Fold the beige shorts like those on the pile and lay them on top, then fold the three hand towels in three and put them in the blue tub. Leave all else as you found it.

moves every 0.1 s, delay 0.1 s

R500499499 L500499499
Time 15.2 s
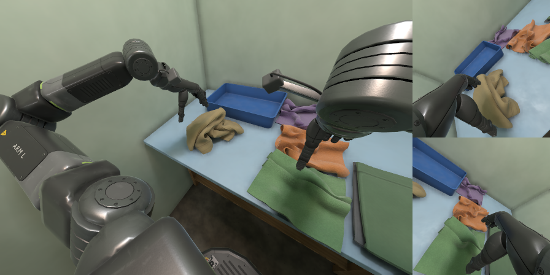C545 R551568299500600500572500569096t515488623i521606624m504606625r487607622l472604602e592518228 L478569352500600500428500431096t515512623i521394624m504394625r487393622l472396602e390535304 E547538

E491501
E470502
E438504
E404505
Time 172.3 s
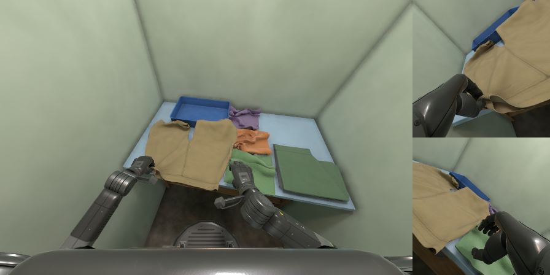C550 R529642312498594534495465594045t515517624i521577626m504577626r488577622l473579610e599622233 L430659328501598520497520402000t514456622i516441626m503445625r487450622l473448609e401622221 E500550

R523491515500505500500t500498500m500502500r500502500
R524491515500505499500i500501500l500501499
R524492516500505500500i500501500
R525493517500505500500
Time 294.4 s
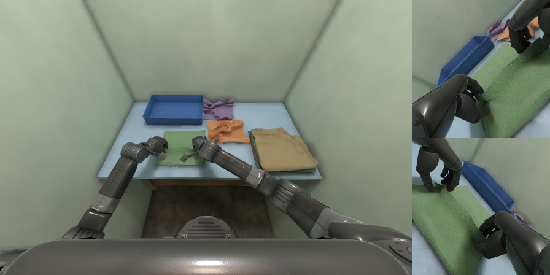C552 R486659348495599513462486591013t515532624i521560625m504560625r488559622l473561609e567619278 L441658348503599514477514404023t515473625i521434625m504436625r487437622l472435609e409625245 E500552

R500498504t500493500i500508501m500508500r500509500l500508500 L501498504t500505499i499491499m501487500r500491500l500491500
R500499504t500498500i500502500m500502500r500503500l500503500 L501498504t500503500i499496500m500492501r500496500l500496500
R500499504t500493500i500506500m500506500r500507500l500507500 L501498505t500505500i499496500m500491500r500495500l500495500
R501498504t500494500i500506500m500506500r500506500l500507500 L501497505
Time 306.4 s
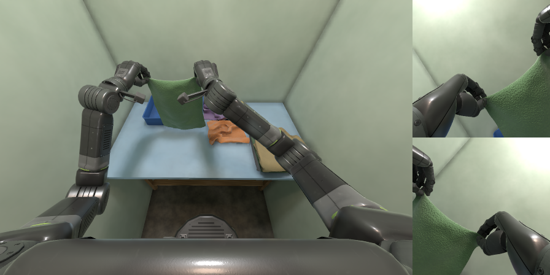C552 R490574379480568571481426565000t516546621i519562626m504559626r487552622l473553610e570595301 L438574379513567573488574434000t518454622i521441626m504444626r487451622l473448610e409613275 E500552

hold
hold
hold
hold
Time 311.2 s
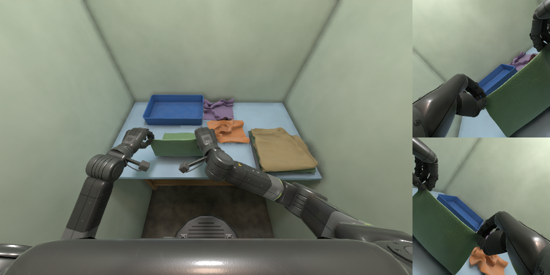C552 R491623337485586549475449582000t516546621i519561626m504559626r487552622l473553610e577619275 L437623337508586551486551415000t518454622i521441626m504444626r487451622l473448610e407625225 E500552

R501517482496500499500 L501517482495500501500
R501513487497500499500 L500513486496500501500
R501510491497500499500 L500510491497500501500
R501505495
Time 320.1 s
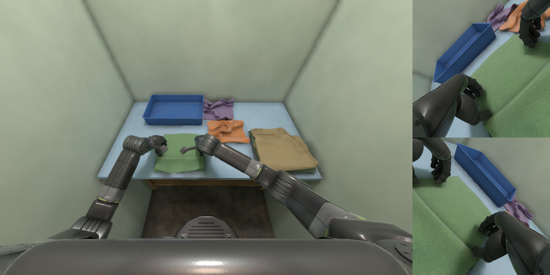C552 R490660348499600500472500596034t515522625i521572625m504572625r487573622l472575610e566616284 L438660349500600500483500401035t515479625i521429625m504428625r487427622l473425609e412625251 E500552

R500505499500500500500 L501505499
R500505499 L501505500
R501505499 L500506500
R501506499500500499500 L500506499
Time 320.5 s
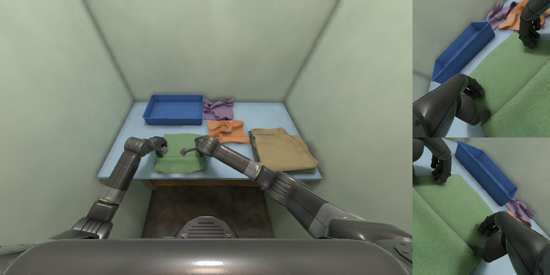C552 R490663348500600500472500596034t515522625i521572625m504572625r487573622l472575610e565616283 L439663349500600500483500401035t515479625i521429625m504428625r487427622l473425609e413626251 E500552

R501499500500500500500 L501499499
Li500499501m500499501
Rt500499499 Lt501500500
L500500500
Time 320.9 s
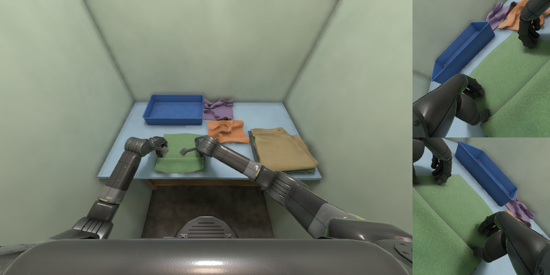C552 R490662349500600500472500596034t515522625i521572625m504572625r487573622l472575610e565616284 L439663349500600500483500401035t514478625i521429625m504428625r487427622l473425609e413626251 E500552

Rt500499499
hold
R501500499t500502500i500498500m500498500r500497500l500497500 Lt501498500i500502500m500501500r500504500l500503500
R501501499t500505500i500497500m500499500r500494500l500494500 L500501499t501493499i500505499m500502499r500507500l500507500
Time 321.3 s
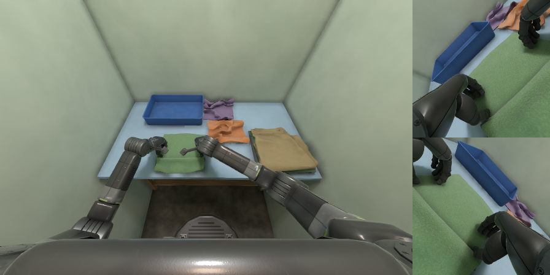C552 R490663349500600500472500596035t515521624i521571625m504571625r487573622l472575610e565616283 L439663349500600500483500401035t515478624i521428626m504428625r487427622l473425609e413626251 E500552

R501502499t501515497i500492498m500496499 Lt501488498i500507499m500503499l500507500
Rt502523494i500488497m500494498r500496500l500495500 L500502499t501487497i500507498m500504499r500505500l500505500
R501502499t502519495m500494499r500497500l500497500 Lt500492498i500505499l500503500
Rt501508499i500495500r500497500l500496500 Lt500498500r500503500l500503500
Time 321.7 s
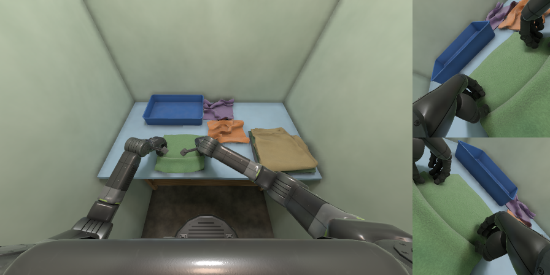C552 R490663348500600500472500596011t516538620i521563623m504566624r487567622l472568610e565616283 L439663349500600500483500401019t516467622i521435624m504432624r487435622l473433609e413626251 E500552

R501502500t499497502i500499501m500498501r500496500l500496500 L500502499t500503501i500500501
Rt499494503i500500501r500496500l500496500 Lt500505502m500500501l500502500
R501502499499500499500t499493502r500496500l500496500 L500502499r500502500l500502500
R501503499t499494502i500501501m500499501r500496500l500497500
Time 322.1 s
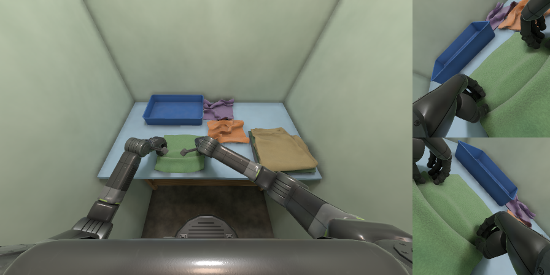C552 R490663349499600501472499596009t516538622i521561624m504564624r487562622l472564610e565616283 L438663349500600501483501401019t516468623i521436625m504433624r487437622l473435609e413626251 E500552

Ri500501501 Lm500501500
Rt499495502i500503501m500501501r500501500l500501500 L500503499i500499500r500499500l500499500
Rt499493502i500505501m500503501r500506500l500506500 Lt499504501i500498501r500496500l500496500
Rt499492502i500506501m500504501r500508500l500507500 Li500497501m500500501r500494500l500494500
R501503499t499492501i500506501l500506500 Lt499505501
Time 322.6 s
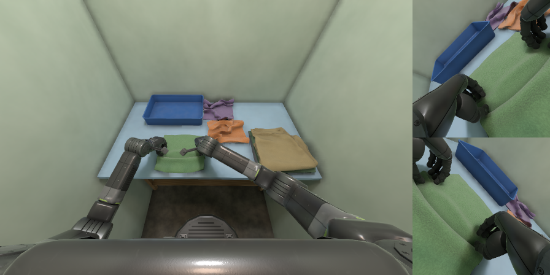C552 R490663349500600500472500596014t516534623i521562625m504564625r487561622l472563610e564616284 L438663349500600501483501401019t516469624i521436625m504434625r487437622l473435609e413626251 E500552

Rt499493501i500505501m500504501 Li500497500
Rt500497501i500501501m500500501r500499500l500499500 Lt500501500i501500500r500502500l500502500
Rt500501500m500501500r500495500l500495500 Lt500496500i500503500m500501500r500507500l500507500
Rt501506499i500498499m500499500r500494500l500494500 Lt501491498i500505499m500502499
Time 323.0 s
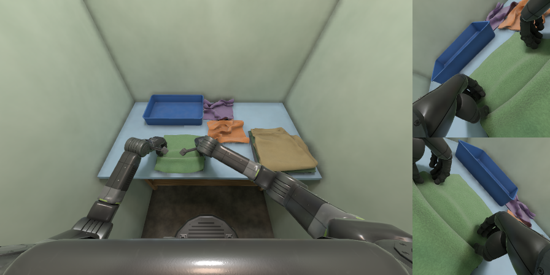C552 R490663349500600500472500596022t515529624i521565625m504566625r487567622l472569610e564616284 L438663349500600501483501401022t515471624i521435625m504433625r487433622l473431609e413626251 E500552

R502503500t501511497i500496498m500498499 Lt501488497i500506498m500503499
Rt501515496i500493498m500497499 Lt501486496i500508498m500504499r500502500l500502500
Rt502520493i500490497m500495498 L501502500t501486495i499508498m500504499
R501502499t503522490i499488496m500494498 Lt502484493i499510497m500504499r500501500
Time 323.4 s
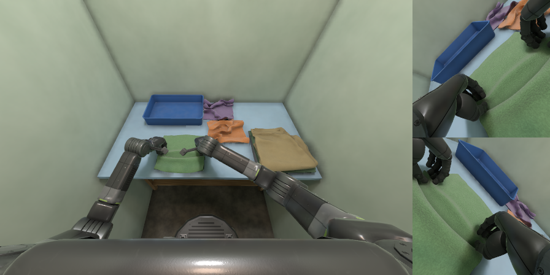C552 R490663349500600500472500596010t516538622i521562624m504564624r487561622l472563610e565616283 L438663349500600501483501401007t516461622i521440624m504437624r487440622l473438609e413626251 E500552

Rt503520491i499488496m500494499r500499500l500499500 L500502499t502481492i499512496m500505499r500502500l500502500
Ri499488496m500495499r500498500l500498500 Lt502483492
R502503499 Lt502484493i500511496r500502500l500502500
Rt502515493m501495499r500497500l501498500 L500503499t502485494i500511497m500504499r500502500l500502500
Rt502513494i500488497l501498500 Lt501488495i500510497m500503499
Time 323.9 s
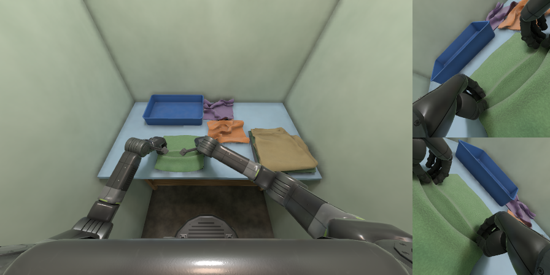C552 R490663349500600500472500596000t516545620i520560624m504560623r487559622l472561610e564616283 L439663349500600501483501401002t516458621i521442624m504440624r487442622l473440609e413626251 E500552

Rt502517492i500486496m501494499 Lt502483493i499512496m500505499r500502500l500502500
Rt502519491i500485495m500494498l500498500 Lt502482492i499513496
R502504499t502521490i499485495m500493498r500499500 Lt502478489i499515494m500506498
Rt502521489i499484494r500498500l500498500 L500502499t503476488i499517493m501507497r500501500l500501500
Rt502521489m500492497 Lr500502500l500501500
Rt502522489i499483494
R502503499 L500503499l500501500
Rr500499500l500499500 Lt503475487
Rt501523488i497482493m501493497r500498500l500498500
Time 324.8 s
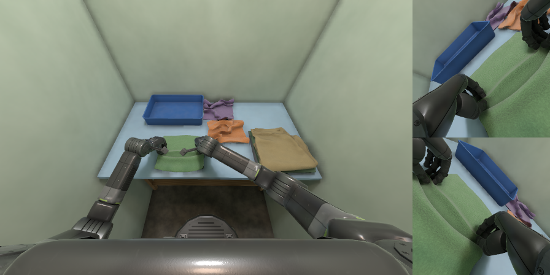C552 R490663349500600500472500596000t518545621i523559625m504557624r488555622l473557610e565616283 L438663349500600501483501401001t517458622i521442625m505442624r487446622l473443609e413626251 E500552

hold
Ri498482493 Lm500507497
R502504499
hold
Rt502523488 Li498518493
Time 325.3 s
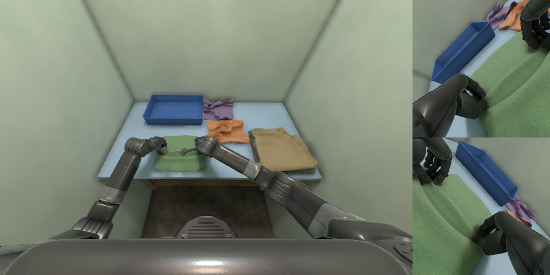C552 R490663349500600500472500596000t517546621i522559625m504556624r488553622l473555610e565616284 L438663349500600501483501401001t517458622i521442625m505442624r487446622l473444609e413626251 E500552

R502498499500500500500 L500497499500500500500
R502490499501500500500 L500489498501500500500i499518493
R502479499503500501500i498481493m500493497 L499477498503500500500l500501500
R502467499506501502500 L499466497505500500500r500501500
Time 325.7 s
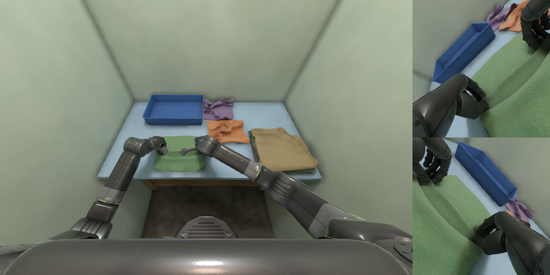C552 R490661348500600501472499596000t518546621i522560625m504557624r488553622l473555610e565616283 L439661349500600502483502401001t516458622i521442625m504442624r487446622l473444609e412626250 E500552

R502459497507501502500r500499500l500499500 L500460496507500499500t503475487m500507497
R502458496508500502500t502524487m501493497 L501458496508500498500
R502458496508500502500i497481492e509495504 L501458496508500498500t502475487
R501459496509500502500e508495504 L500459495509500499500i498519492
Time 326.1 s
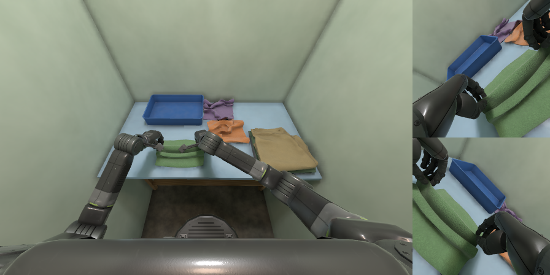C552 R491646348497599511473488595000t518546622i523559626m504555624r488553622l473555610e568615283 L438646348502599511483512402000t517457622i522442625m504442624r487447622l473445609e410625249 E500552

R501459496509500503500i497480492e507495504 L500459495509500499500
R501460495510500503500e506496503 L500459495510500498500
R502460496509500503500 L501460496509500498500t502475487m500508497
R501461497509500502500 L501461497509500498500
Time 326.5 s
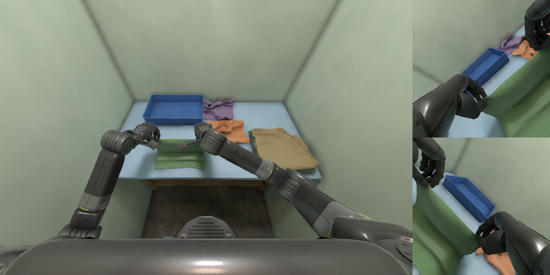C552 R491630347493597524473475593000t517546622i522560626m504555624r488552622l473554610e571614285 L438630347504597524483524404000t517457622i523442625m504442624r487447622l473445609e407624247 E500552

R501461501508500502500r500499500 L501461501508500499500l500501500
R501462505507500502500 L500462506508500499500r500501500
R501462511507500502500 L500462512508500499500
R501463516507500502500e499486515 L501463516507500499500
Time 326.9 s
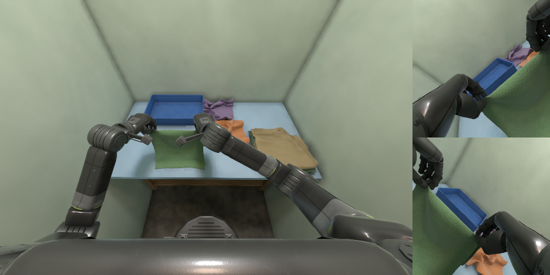C552 R491615348490594534474465590000t518546621i522560626m504555624r488552622l473554610e571611288 L438615348506594535484535408000t517457622i523442625m504442624r487447622l473445609e406623250 E500552

R501463521507500502500 L501463520507500499500
R502465523506500502500l500499500 L501465523506500499500
R502467524505500502500 L501467524505500499500
R501469524505500501500 L502468524505500499500
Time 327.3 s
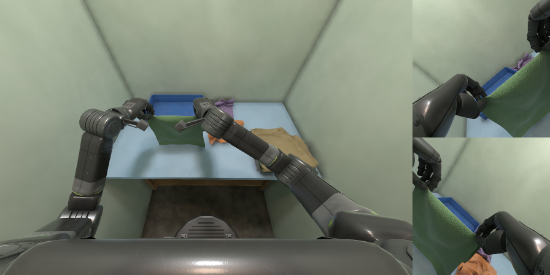C552 R491601357488590542475456587000t518546621i522560626m504555624r488551622l473554610e570606293 L438601357507590543485543411000t517457622i523442625m504442625r487448622l473446609e406619260 E500552

R501470526504500501500 L501470526504500499500
R501472527503500501500 L501472527504500499500
R502475527503500501500 L501476527
R502479525 L501479525502500500500t503475487
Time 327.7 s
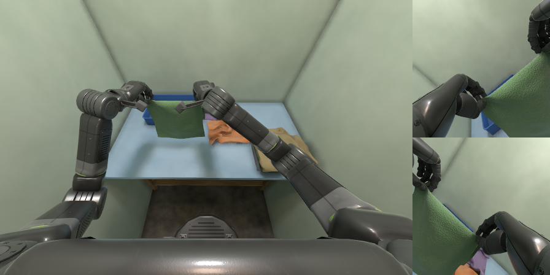C552 R490590368487588546476452584000t517546621i522560626m504555624r488551622l473553610e568599299 L438590368508588547485548413000t517457622i523442625m504442625r487448622l473446609e407614272 E500552

R501484521e497485510 L501483521
R501489515 L501488516
R501493508 L501493508501500500500
L501496502
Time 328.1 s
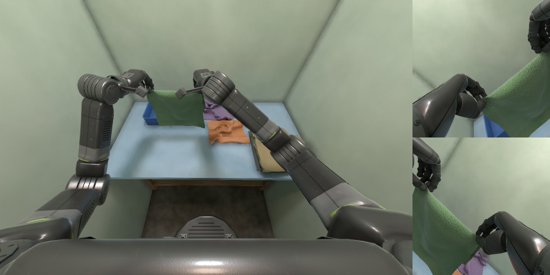C552 R491585376487587547476451584000t517546621i522560626m504555624r488551622l473553610e566593303 L438584376508587548485548414000t517456622i523442625m504442625r487448622l473446609e409609280 E500552

hold
R502498499
hold
hold
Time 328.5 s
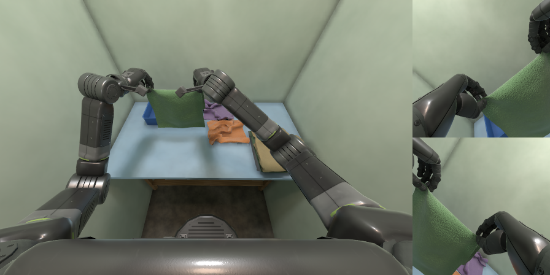C552 R491584376487587547476451584000t517546621i522560626m504555624r488551622l473553610e566593303 L438584376508587548485549414000t517456622i523442625m504442625r487448622l473446609e409608281 E500552

R501499499
hold
hold
hold
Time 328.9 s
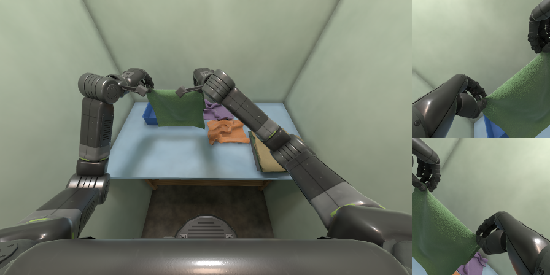C552 R491584376487587547476451584000t517546621i522560626m504555624r488551622l473553610e566593303 L438584376508587548485549414000t517456622i523442625m504442625r487448622l473446609e409608281 E500552

hold
hold
hold
hold
